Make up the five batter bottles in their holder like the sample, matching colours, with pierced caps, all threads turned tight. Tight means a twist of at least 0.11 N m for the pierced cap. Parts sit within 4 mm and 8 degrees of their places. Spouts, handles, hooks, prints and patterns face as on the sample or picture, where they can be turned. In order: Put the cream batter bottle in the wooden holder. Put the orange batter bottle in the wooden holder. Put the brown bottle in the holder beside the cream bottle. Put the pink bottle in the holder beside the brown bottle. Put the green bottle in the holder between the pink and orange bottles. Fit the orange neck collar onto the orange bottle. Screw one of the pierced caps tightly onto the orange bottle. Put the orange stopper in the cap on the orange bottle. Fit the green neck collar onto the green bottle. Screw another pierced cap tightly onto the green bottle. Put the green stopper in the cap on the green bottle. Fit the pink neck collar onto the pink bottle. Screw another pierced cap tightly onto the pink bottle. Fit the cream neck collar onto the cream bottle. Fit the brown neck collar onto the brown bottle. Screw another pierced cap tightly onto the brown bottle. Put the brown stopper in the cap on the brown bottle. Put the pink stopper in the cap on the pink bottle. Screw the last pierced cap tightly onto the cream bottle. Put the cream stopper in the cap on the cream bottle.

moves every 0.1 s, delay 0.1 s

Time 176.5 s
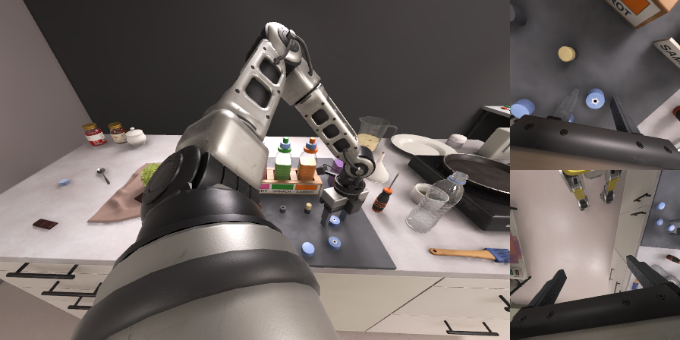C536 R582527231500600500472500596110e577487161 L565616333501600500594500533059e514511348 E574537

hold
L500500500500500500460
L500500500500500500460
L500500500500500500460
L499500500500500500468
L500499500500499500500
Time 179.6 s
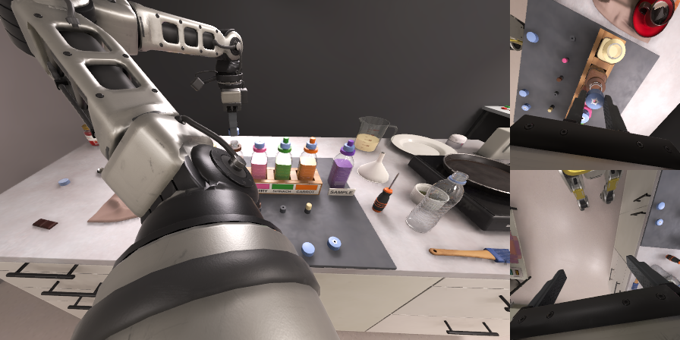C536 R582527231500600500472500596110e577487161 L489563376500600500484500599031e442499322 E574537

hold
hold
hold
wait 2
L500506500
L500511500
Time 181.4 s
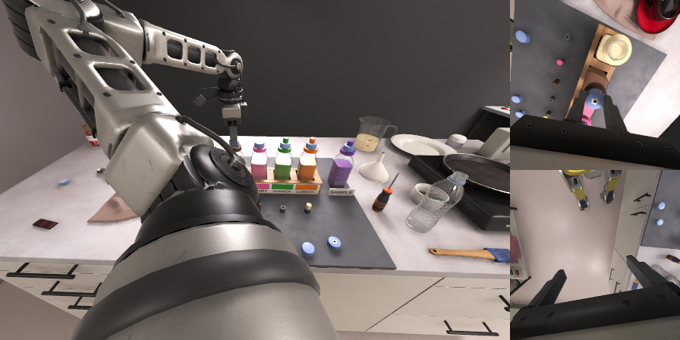C536 R582527231500600500472500596110e576488161 L489572377501600500507500600031e441503324 E574537

L500502500500556500500
L500502500500557500500e494516504
L500502500500557500500
L500502500500557500500
L500502500500557500500
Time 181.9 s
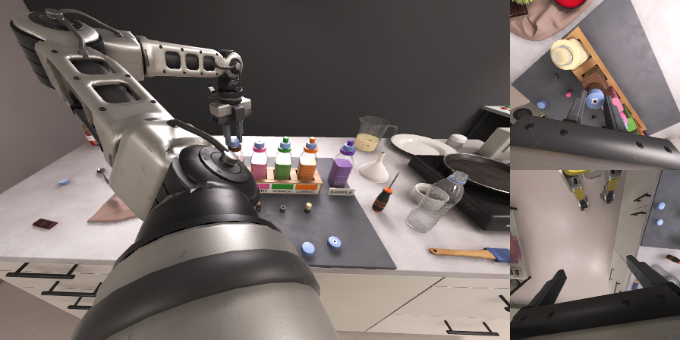C536 R582527231500600500472500596110e576487161 L489572377501600500589499546031e438510326 E574537

L500502500500557500500e496514503
L500502500500556500500
L500502500500556500500
L500502500500557500500e498511503
L500502500500557500500
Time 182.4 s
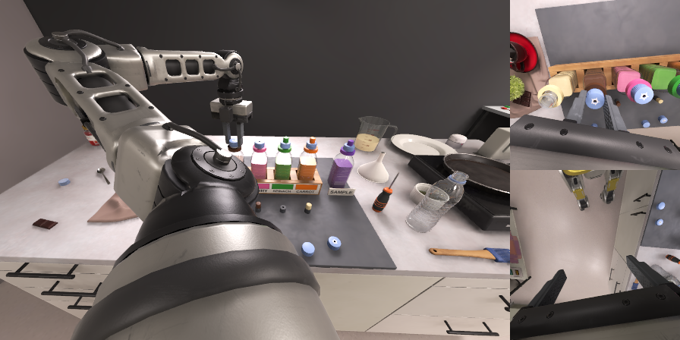C536 R582527231500600500472500596110e576487161 L489572377500600500585500447031e436516327 E574537

L500502500500557500500
L500502500500557500500e499509502
L500502500500557500500
L499502500500557500500e499510502
L499502500500557500500
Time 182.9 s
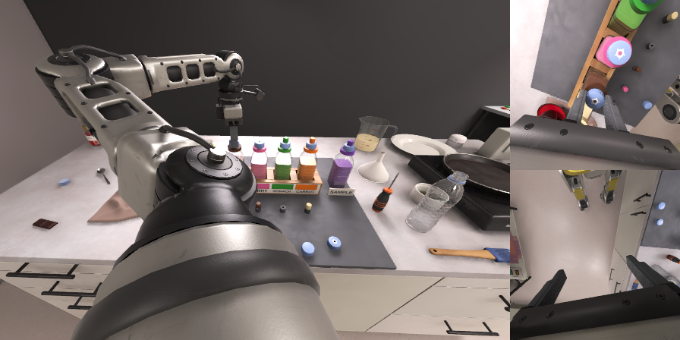C536 R582527231500600500472500596110e576487161 L489572376500600500496500400031e436521328 E574537

L500502500500557500500
L500502500500556500500e500508502
L500502501500556500500
L500502501500557500500
L500502500500557500500e499507501
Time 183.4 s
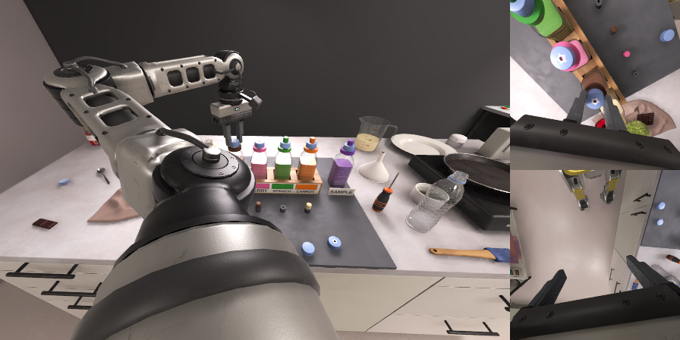C536 R582527231500600500472500596110e576487161 L489572377500600500412500452031e435524329 E574537

L500502500500557500500
L500502501500557500500
L500502501500553500500e500506501
L500502501500534500500
L500502500500514500500
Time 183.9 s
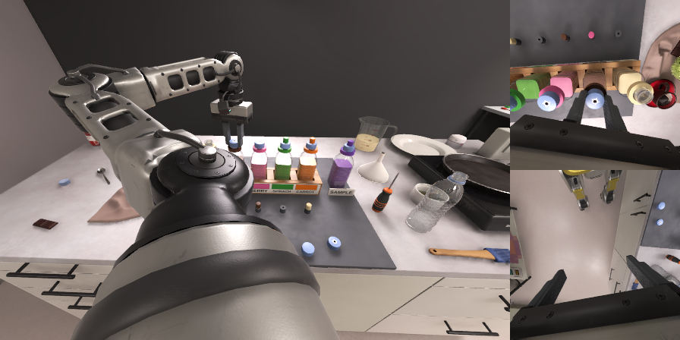C536 R582527231500600500472500596110e576487161 L489572377500600501412500547031e435527329 E574537

hold
hold
L500502501500500500512
hold
hold
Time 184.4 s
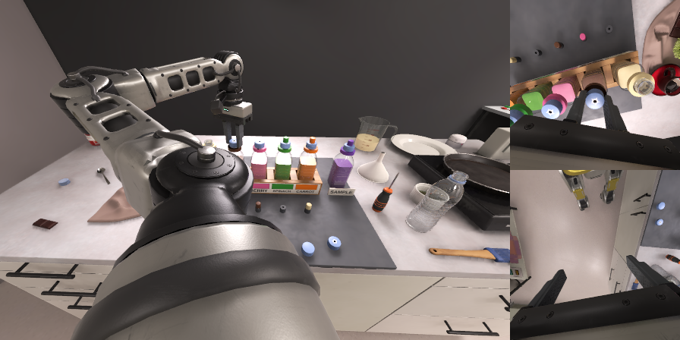C536 R582527231500600500472500596110e576487161 L489573377500600501414500552044e435527329 E574537

hold
L500499499500497500500
L500499500500477500500
L500500500500456500500e501496500
L499500500500446500500
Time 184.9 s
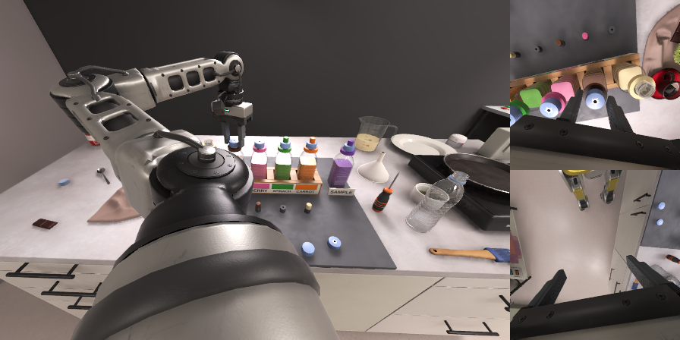C536 R582527231500600500472500596110e576487161 L489573377500600501405499531043e435526329 E574537

L500500500500444500500e500498500
L500500500500444500500
L500500500500444500500
L499500500500444500500
L500499500500444500500e501494499
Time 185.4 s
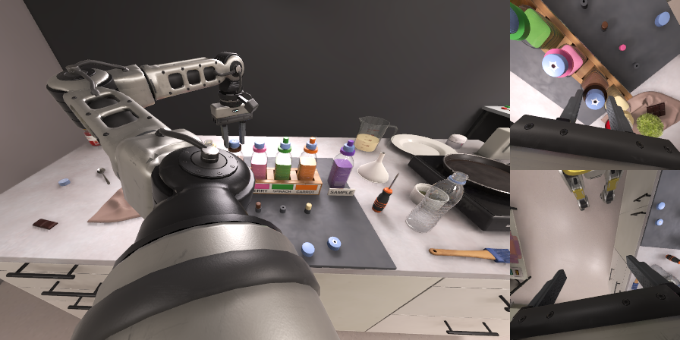C536 R582527231500600500472500596110e576487161 L489573376499600500425499434043e436523328 E574537

L500500500500444500500
L500500500500444500500
L500500500500444500500e500494498
L500500500500444500500
L500500500501444500500
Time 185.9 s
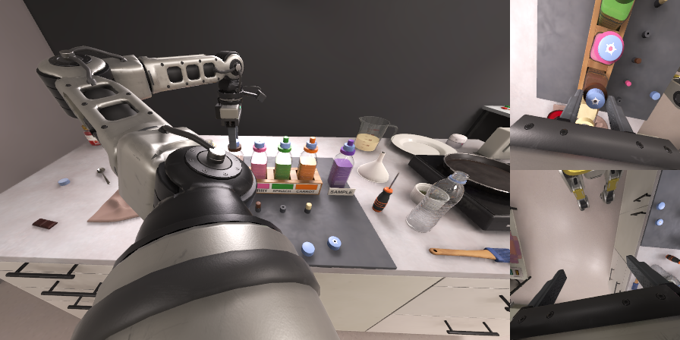C536 R582527231500600500472500596110e576487161 L489573376500600499519499402043e436519328 E574537

L500499500501444500500e500494498
L500499499500445500500
L501500500500445500500
L500501500500444500500
L500500500500444500500e502491498
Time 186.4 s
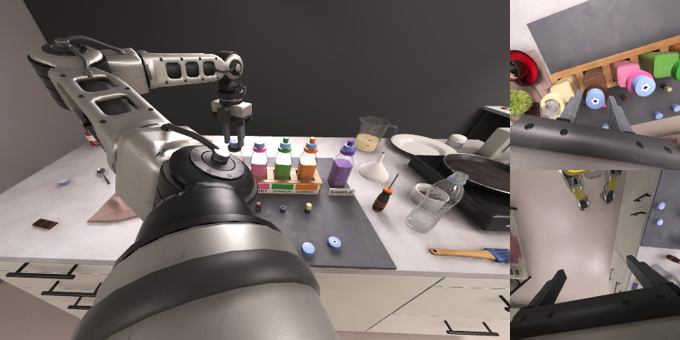C536 R582527231500600500472500596110e576487161 L489573376500600500594500466043e437514326 E574537

L500500500500444500500
L500500500500444500500
L500500500500444500500
L500500500500444500500e504489498
L500500500500444500500
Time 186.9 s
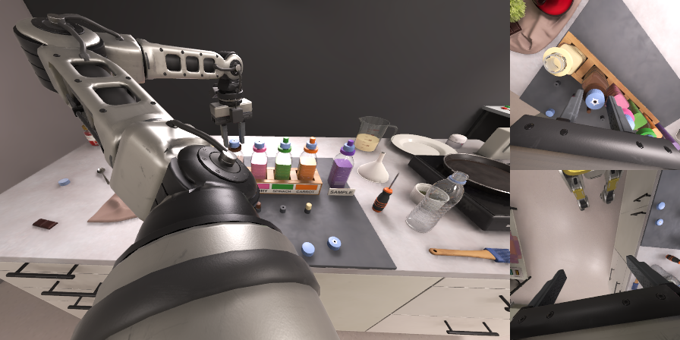C536 R582527231500600500472500596110e576487161 L489573376500600500576500564043e439508325 E574537

L500500500500447500500
L500499500500461500500e504492498
L500499500500476500500
L500500500500489500500
hold
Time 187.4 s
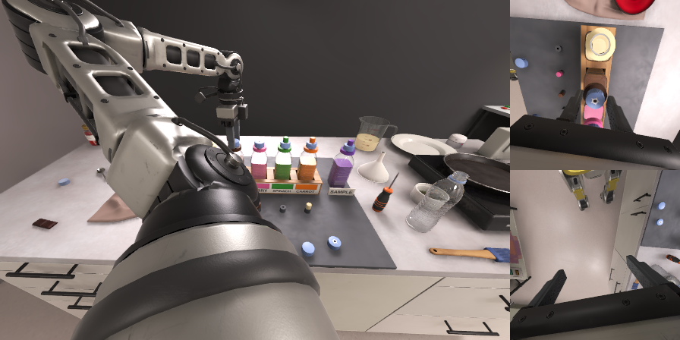C536 R582527231500600500472500596110e576487161 L489572376500600500515500599043e440504324 E574537

L500500500500500500500
hold
L500500500500500500483
hold
hold
hold
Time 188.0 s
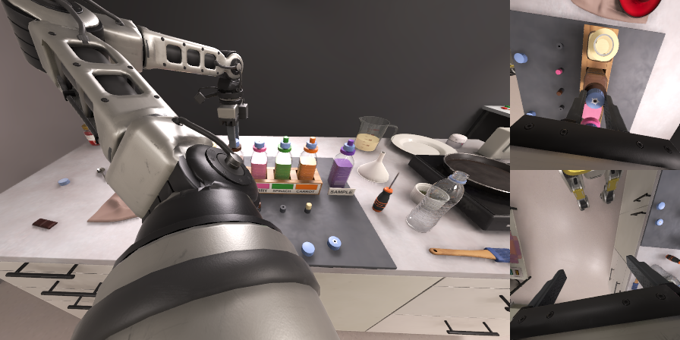C536 R582527231500600500472500596110e576487161 L489572376500600500514500599032e440504324 E574537

L500500500500504500500
L500501500500523500500
L500501500500544500500
L500501500500554500500e494515504
L500501500500556500500
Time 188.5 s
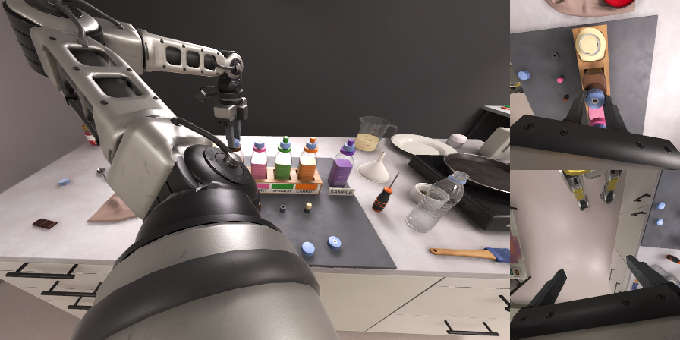C536 R582527231500600500472500596110e576487161 L489572376501600500555499584032e439508325 E574537

L500501500500556500500
L500501500500556500500e496513503
L500501500500556500500
L500501500500556500500
L500501500500556500500e498512503
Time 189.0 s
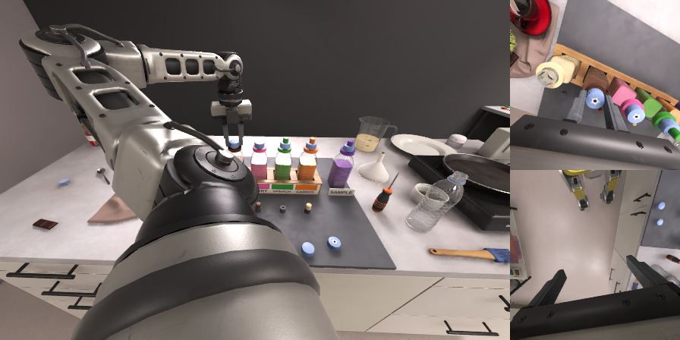C536 R582527231500600500472500596110e577488161 L489573376500600500600500495032e437514326 E574537

L500501500500556500500
L500501500500556500500
L500501500500556500500e499508502
L500501500500556500500
L500501500500556500500e499509502
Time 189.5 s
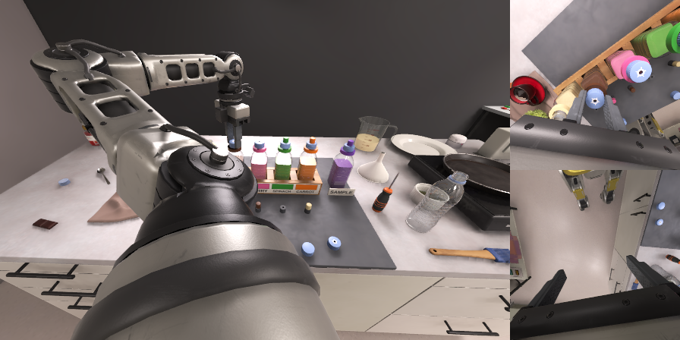C536 R582527231500600500472500596110e576487161 L489573376500600500546500411032e436519327 E574537

L500500500500556500500
L500500500500556500500
L501501500500556500500e499509502
L501501500500557500500
L500500500499557500500
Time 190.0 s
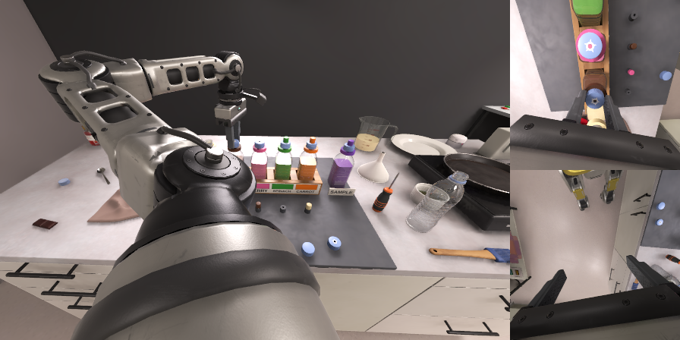C536 R582527231500600500472500596110e576487161 L489573376500600500448500415032e435523328 E574537

L500500501500557500500e500508502
L500500501500557500500
L500501501500557500500
L500501501500557500500e500505501
L501501501500553500500
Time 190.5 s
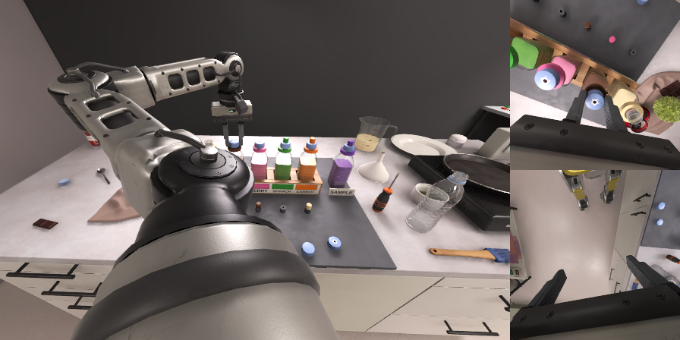C536 R582527231500600500472500596110e577488161 L488573377500600500400500502032e435527329 E574537

L501500500500535500500
L501500500500515500500
hold
L501500500500501500500
hold
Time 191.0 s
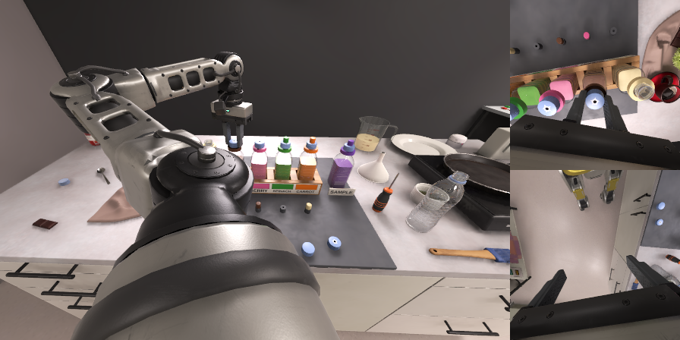C536 R582527231500600500472500596110e577487161 L489573377500600500410499543032e435527329 E574537

hold
L501500500500501500516
hold
hold
hold
L499496500500499500500
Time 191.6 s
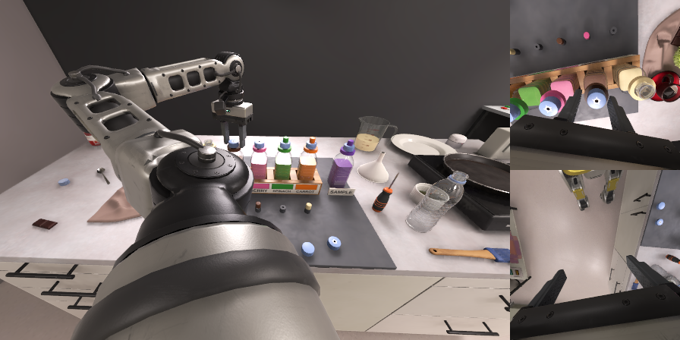C536 R582527231500600500472500596110e576487161 L489573377500600500410499543048e435527329 E574537

L500489499
L504482493500498500500
L510478482500497500500e500491498
L517485471500496500500e499489496
L523501463500496500500e499492496
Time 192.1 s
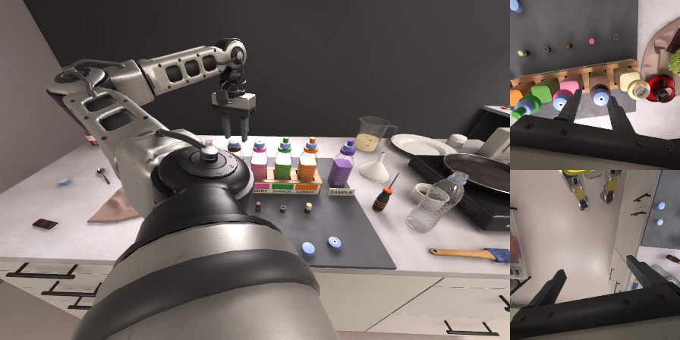C536 R582527231500600500472500596110e577487161 L493565369500600501408499539048e435524328 E574537

L525516460500496500500e499498498
L524526461499495500500
L521534466499495499500
L518541471499495499500
L514546478500495500500
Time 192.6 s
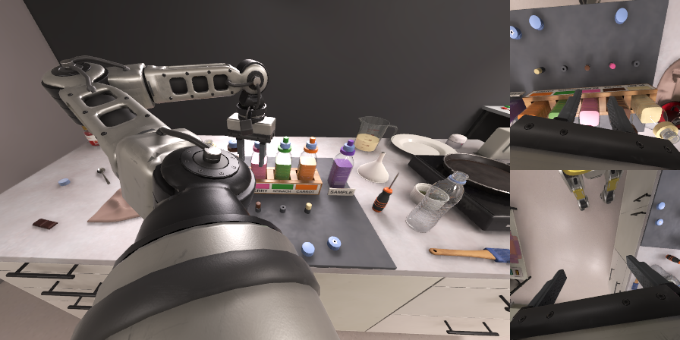C536 R582527231500600500472500596110e576487161 L505580350500600500405500531048e436523329 E574537

L509549485500496500500
L506547490500496500500e509504511
L503542495500496499500e509506510
L501532498
L500519500500499500500
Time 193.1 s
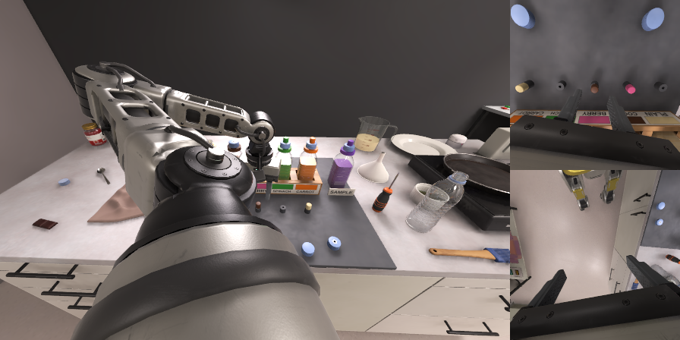C536 R582527231500600500472500596110e576487161 L508603345500600500403500524048e441524334 E574537

L500508500500499500500
L500503500
hold
hold
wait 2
L500506500
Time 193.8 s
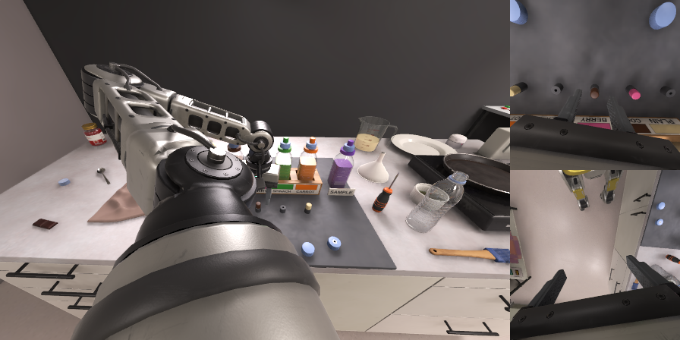C536 R582527231500600500472500596110e576487161 L508605345500600500403500523048e441524335 E574537

L500511500
L500513500
L500512501
L500508500
hold
